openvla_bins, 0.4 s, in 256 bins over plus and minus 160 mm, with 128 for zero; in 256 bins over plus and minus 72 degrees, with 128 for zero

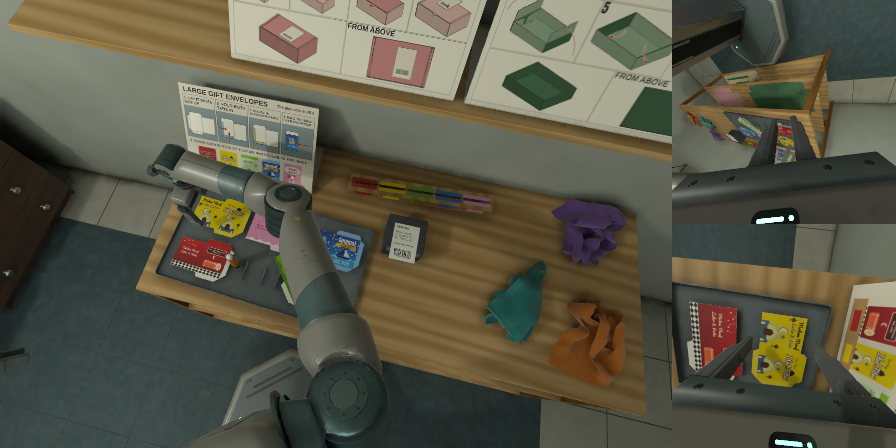R -402 -60 1159, 0 36 93, 29 -89 35, 115. L -716 300 844, 57 0 82, -80 -21 56, 24. Base. Camera 1131, 1 -36 -93

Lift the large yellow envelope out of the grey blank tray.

121 136 145 128 128 128 229 128 128 128 128 128 128 47 128 128 128
